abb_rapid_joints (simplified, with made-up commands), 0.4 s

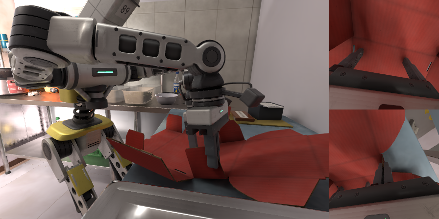R joints 103 16 -109 61 -78 76 44, 596 -110 64, 17 0 -99, -2 -100 -1, 3. L joints 101 15 -109 83 -89 71 67, 521 37 17, 21 0 -98, -1 -100 0, 110. Torso joints 284. Base. Camera 677 -424 249, -53 81 -24, 83 55 1
T_ROB_R: MoveAbsJ [103.2,16.2,-109.2,61.2,-77.9,75.6,44.0], v10, fine, tool0;
T_ROB_R: g_MoveTo 3.0;
T_ROB_L: MoveAbsJ [100.8,15.2,-108.8,82.9,-89.0,70.6,67.2], v10, fine, tool0;
T_ROB_L: g_MoveTo 109.8;
Set_torso [284.1];
Set_base [0.0,0.0,0.0];

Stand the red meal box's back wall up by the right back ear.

T_ROB_R: MoveAbsJ [107.3,22.6,-110.1,78.1,-80.2,74.3,54.3], v200, fine, tool0;
T_ROB_R: g_MoveTo 4.5;
T_ROB_L: MoveAbsJ [99.8,15.0,-109.5,82.4,-89.4,70.0,67.5], v20, fine, tool0;
T_ROB_L: g_MoveTo 110.0;
Set_base [0.0,0.1,0.0];
